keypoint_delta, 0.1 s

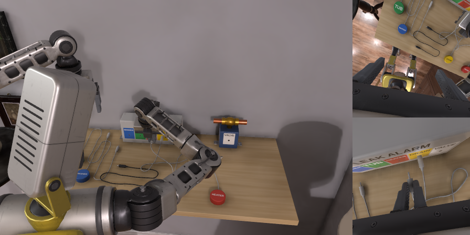R -113 737 945, 4 94 34, 99 -1 -12, 10. L -309 466 751, 0 100 0, 100 0 10, 110. Base. Camera 1698, -1 56 83, 100 2 0

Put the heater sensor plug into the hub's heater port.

R486519516508499500488499502 L500500500 B500500500
